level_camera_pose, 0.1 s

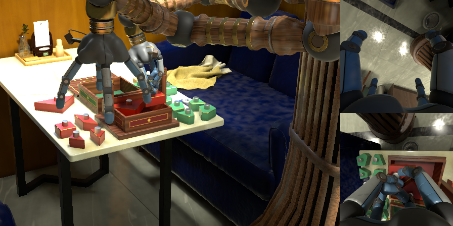R -45 744 1978, 32 94 -8, -91 33 23, 0, tips 0 14 157, 18 0 178, 0 -25 113, -19 0 178. L -157 537 1338, 0 100 0, -20 0 98, 195, tips 0 110 179, 110 0 179, 0 -110 179, -110 0 179. Base. Camera 895, 1 39 92, 100 -2 0
R489686745532594492409533523000t500500500i500500500m500500500r500500500 L461634584500600500480500598195t500500500i500500500m500500500r500500500 B500500500

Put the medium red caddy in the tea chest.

R489687744533594491409534523000t500501499i489500495m500499501r511500494
